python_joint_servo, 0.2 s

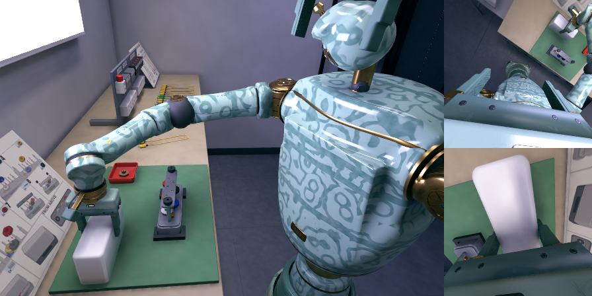R joints 91 22 -93 53 -121 99 111, 624 -210 85, 0 0 -100, 94 -34 0, 68. L joints 170 22 -102 81 -91 145 -173, 299 107 594, 17 0 -99, 0 -100 0, 110. Torso joints 328. Base. Camera 594 389 631, -40 -78 -48, -90 44 4
right.servo_j([1.591, 0.387, -1.626, 0.924, -2.118, 1.721, 1.932])
right.gripper.move(0.068)
left.servo_j([2.975, 0.391, -1.772, 1.422, -1.585, 2.528, -3.022])
left.gripper.move(0.110)
torso.move(0.328)
base.move(0.000, 0.000, 0.000)

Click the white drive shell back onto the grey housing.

right.servo_j([1.655, 0.470, -1.631, 1.080, -2.120, 1.786, 1.974])
right.gripper.move(0.056)
left.servo_j([2.976, 0.391, -1.770, 1.423, -1.584, 2.527, -3.020])
